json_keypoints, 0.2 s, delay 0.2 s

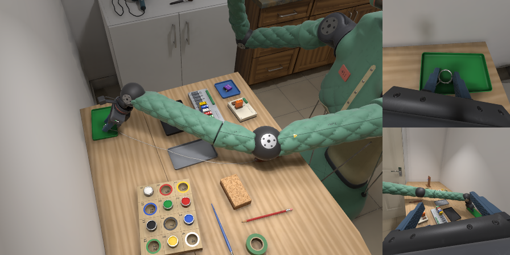R 565 -405 1227, 49 87 -7, 81 -43 41, 110. L 1132 -167 860, 61 -17 -78, -28 -96 0, 34. Camera 1027 702 1758, -18 -63 -75, -96 29 -1
{"right": {"points": [505.3, -508.9, 1234.9, 512.1, -377.2, 1200.0, 617.0, -432.6, 1253.0]}, "left": {"points": [1058.9, -145.8, 952.6, 1124.2, -192.7, 859.5, 1139.2, -140.9, 859.6]}}

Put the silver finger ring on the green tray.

{"right": {"points": [505.9, -509.2, 1234.5, 512.7, -377.4, 1199.5, 617.6, -432.8, 1252.6]}, "left": {"points": [1059.2, -145.5, 950.6, 1122.5, -199.0, 857.4, 1141.3, -133.7, 857.4]}}
